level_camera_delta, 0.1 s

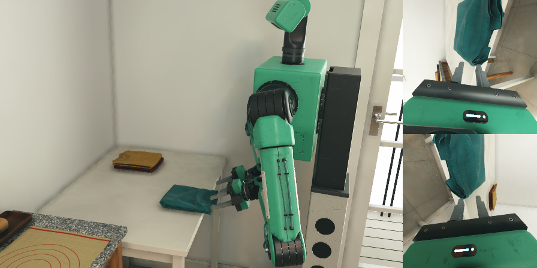R 103 759 1546, -87 44 20, -43 -90 10, 30. L 75 756 1407, -88 44 20, 43 90 -10, 30. Base. Camera 1586, 1 32 95, 100 -3 0

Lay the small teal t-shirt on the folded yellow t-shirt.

R508491499500500501506 L508492499500500500506 B500500500
